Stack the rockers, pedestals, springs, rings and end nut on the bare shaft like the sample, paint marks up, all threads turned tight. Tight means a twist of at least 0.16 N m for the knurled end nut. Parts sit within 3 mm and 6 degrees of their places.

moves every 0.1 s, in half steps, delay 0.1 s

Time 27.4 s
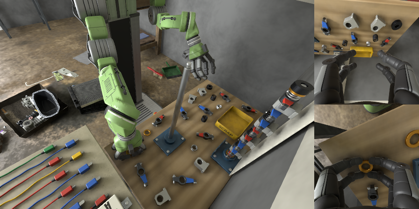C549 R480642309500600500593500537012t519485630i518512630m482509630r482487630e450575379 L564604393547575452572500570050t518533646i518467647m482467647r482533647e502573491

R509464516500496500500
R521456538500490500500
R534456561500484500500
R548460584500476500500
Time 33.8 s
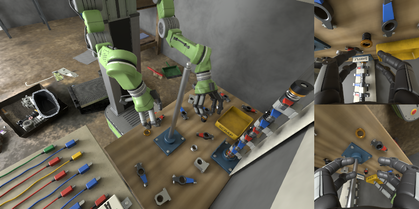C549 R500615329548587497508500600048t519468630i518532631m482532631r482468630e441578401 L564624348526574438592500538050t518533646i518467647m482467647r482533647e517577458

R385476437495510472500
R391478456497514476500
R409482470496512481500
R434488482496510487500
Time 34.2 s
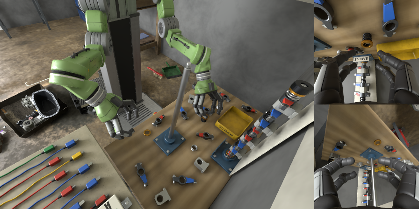C549 R480611319562578491515499599048t519468630i518532631m482532631r482468630e440578400 L564623348526574438593500538050t518533646i518467647m482467647r482533647e517577458

R458492490498506491500
R479496498
R493498501500502500500
R499498501
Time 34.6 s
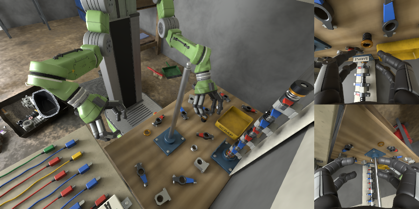C549 R473609317566574488518500598048t519468630i518532631m482532631r482468630e439577400 L564624348526574438593500538050t518533646i518467647m482467647r482533647e517577458

hold
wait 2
R503500503
hold
hold
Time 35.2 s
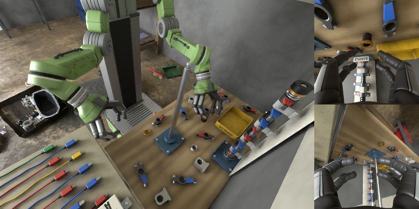C549 R473609317566574488519500598048t519468630i518532631m482532631r482468630e439577400 L564624348526574438593500538050t518533646i518467647m482467647r482533647e517577458

hold
Rt500499502i500502502m500502502r500498502
Rt500491510i500511510m500511510r500489510
Rt500477516i500526516m500526516r500474516
Rt500468514i500531514m500531514r500469514
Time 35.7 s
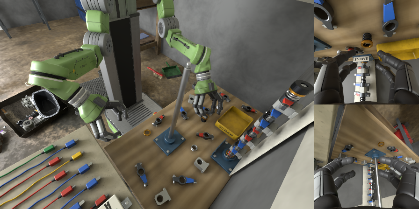C549 R473609317566574488519500598070t519458641i518544641m482544641r482456641e439577400 L564624348526574438593500538050t518533646i518467647m482467647r482533647e517577458

Rt500472507i500526507m500526507r500474507
Rt500481500i500518500m500518500r500483500
Ri500509499m500509499r500491499
hold
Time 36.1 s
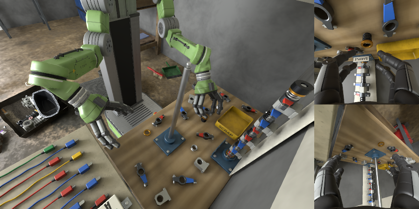C549 R473609317566574488519500598126t519428647i518573647m482573647r482428647e439577400 L564624348526574438593500538050t518533646i518467647m482467647r482533647e517577458

R500498503
hold
L500508503t500495500i500506500m500506500r500494500
L500522503501500501500t500489500i500511500m500511500r500489500
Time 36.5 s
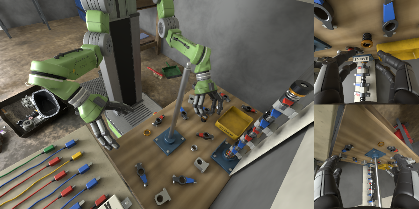C549 R473609317566574488519500598126t519426646i518574646m482574647r482426646e439577400 L564624348526574438593500538049t518533646i518467647m482467647r482533647e517577458

L500530503t500488500i500512500m500512500r500488500
L500528503t500498499i500503499m500503499r500497499
L500518503t500495499i500509498m500509498r500491498
L500508503t500501500i500501500m500503500r500497500
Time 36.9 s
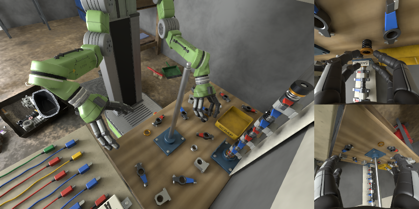C549 R473609317566574488519500598126t519426646i518574646m482574647r482426646e439577400 L564629348525575438593500538030t518523646i518477646m482477646r482523646e518578458

Lt500496500i500505500m500504500r500496500
L500500503t500493498i500509497m500506498r500494498
Li500510497m500507498r500493498
Lt500492498i500511497m500507498r500493498
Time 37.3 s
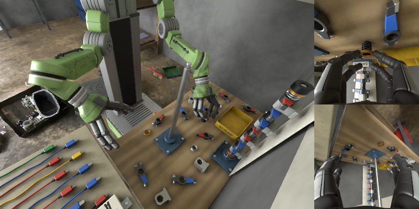C549 R473609317566574488519500598126t519426646i518574646m482574647r482426646e439577400 L564630348525575438593500538027t518522646i518479646m482485644r482515644e518578458

hold
Rt500506500i500494500m500494500r500506500 L499490501
Rt500512500i500488500m500489500r500512500 L496472501
Rt500512500i500488500m500489500r500512500 L489446497
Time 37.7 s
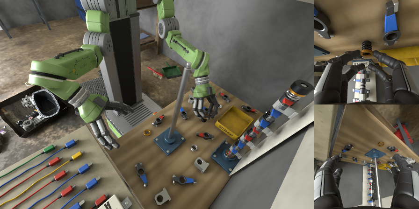C549 R473609317566574488519500598124t519430647i518570647m482570647r482429647e439577400 L564629349525575438593500538026t518521646i518479646m482489644r482511644e518578458

Rt500509500i500489500m500489500r500511500 L479420492
Rt500506500i500489500m500489500r500512500 L468396489
Rt500504500i500488500m500489500r500512500e500498500 L460380486500502500500e499486482
Rt500505500i500489500m500489500r500511500 L453372484
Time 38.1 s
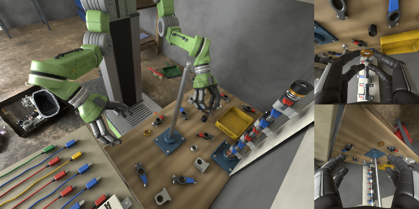C549 R473609317566574488519500598094t519443647i518553647m482554647r482447647e439577400 L558608346525574438593500538026t518521646i518479646m482489644r482511644e517575457

Rt500506500i500488500m500489500r500512500 L450368481
Rt500508500i500488500m500489500r500512500 L448368482
Rt500509500i500488500m500489500r500512500 L450368484
Rt500509500i500489500m500489500r500511500 L448368482
